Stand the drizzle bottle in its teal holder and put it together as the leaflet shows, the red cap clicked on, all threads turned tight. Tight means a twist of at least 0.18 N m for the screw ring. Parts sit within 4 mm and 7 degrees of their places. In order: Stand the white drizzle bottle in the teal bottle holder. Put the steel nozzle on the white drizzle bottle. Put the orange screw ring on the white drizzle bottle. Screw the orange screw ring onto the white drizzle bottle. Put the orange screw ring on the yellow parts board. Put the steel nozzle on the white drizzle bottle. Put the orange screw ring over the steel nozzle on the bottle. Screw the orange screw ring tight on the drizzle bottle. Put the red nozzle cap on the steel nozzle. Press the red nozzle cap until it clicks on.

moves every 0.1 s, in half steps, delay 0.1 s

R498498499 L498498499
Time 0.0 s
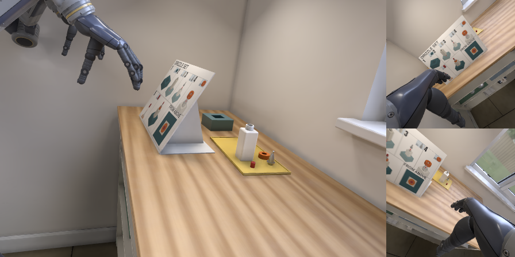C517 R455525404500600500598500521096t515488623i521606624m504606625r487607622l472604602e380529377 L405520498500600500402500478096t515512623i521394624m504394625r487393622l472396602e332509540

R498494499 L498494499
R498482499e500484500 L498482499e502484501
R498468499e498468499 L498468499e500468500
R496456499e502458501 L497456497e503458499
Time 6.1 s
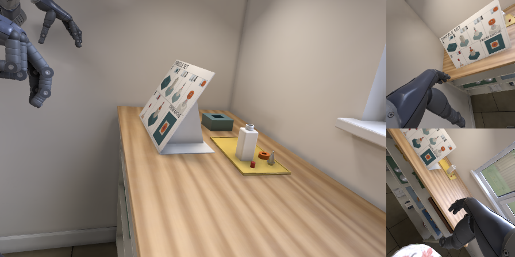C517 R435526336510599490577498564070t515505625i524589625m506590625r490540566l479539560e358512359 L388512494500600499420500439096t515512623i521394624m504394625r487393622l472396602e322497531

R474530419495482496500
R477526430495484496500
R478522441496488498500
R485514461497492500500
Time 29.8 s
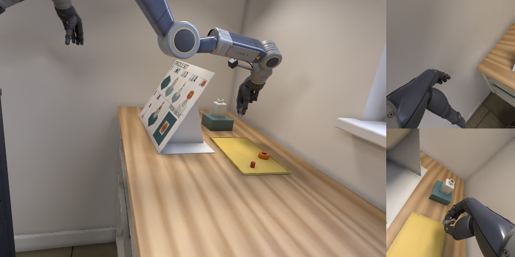C517 R552552497500600500490500599008t515535624i524559626m506557625r490543556l478542551e490498436 L385512530500600500498500400096t515512623i521394624m504394625r487393622l472396602e314497501

R462466591t502509497
R462468591t502510497
R463470587502500501500
R466470582
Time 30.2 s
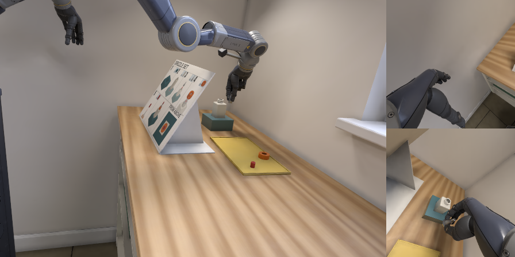C517 R544545518500600499487501599007t515535624i524559626m506556624r490543556l478542551e489494445 L385512530500600500498500400096t515512623i521394624m504394625r487393622l472396602e314497501

R469478570m500498499
R474486559i498492497
R481496542t503511497
R487506526
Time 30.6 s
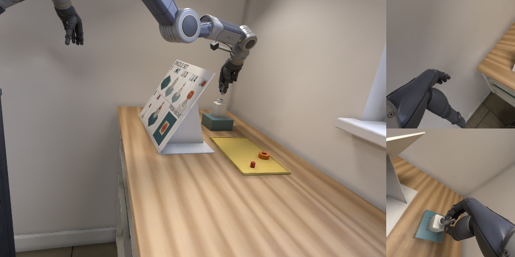C517 R538541533500600500487500599007t515535624i524559626m506556624r490543556l478542551e489489454 L385512530500600500498500400096t515512623i521394624m504394625r487393622l472396602e314497501

R493512511i498491497
R498512501
R499510498t502511496
R499506496t502512496
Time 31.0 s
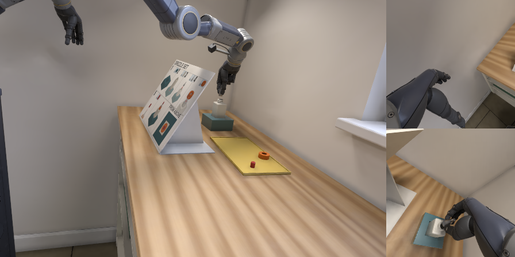C517 R537544536500600500487500599007t515535624i524560626m506556624r490543556l478542551e489487457 L385512530500600500498500400096t515512623i521394624m504394625r487393622l472396602e314497501

hold
hold
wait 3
R497498495
hold
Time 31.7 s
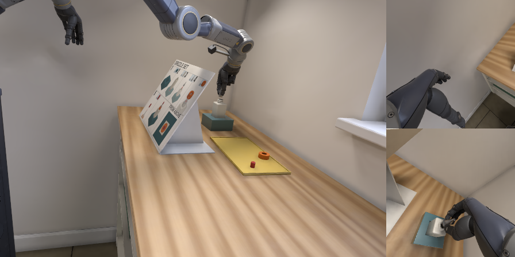C517 R537545536500600500487500599007t515536624i524560626m506556624r490543556l478542551e489487457 L385512530500600500498500400096t515512623i521394624m504394625r487393622l472396602e314497501

hold
hold
R499500498
R502502494
R502504494
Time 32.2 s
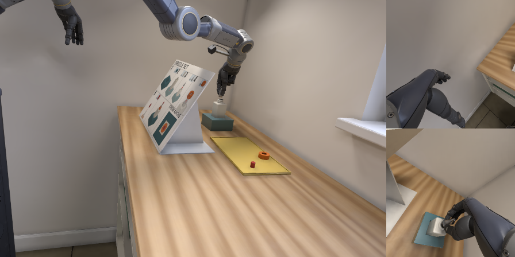C517 R537545535500600500487500599007t515536624i524560626m506556624r490543556l478542551e489487456 L385512530500600500498500400096t515512623i521394624m504394625r487393622l472396602e314497501

R499506496
R497508497
R497508497
R499508498
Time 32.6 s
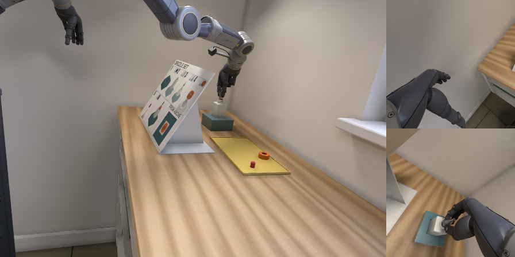C517 R537547535500600500487500599007t515536624i524560626m506556624r490543556l478542551e489487456 L385512530500600500498500400096t515512623i521394624m504394625r487393622l472396602e314497501

R499508498
R499498498
R497498497
hold
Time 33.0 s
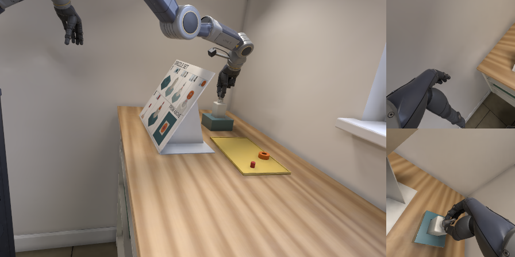C517 R537547535500600500487500599007t515536624i524560626m506556624r490543556l478542551e489486457 L385512530500600500498500400096t515512623i521394624m504394625r487393622l472396602e314497501

hold
hold
hold
hold
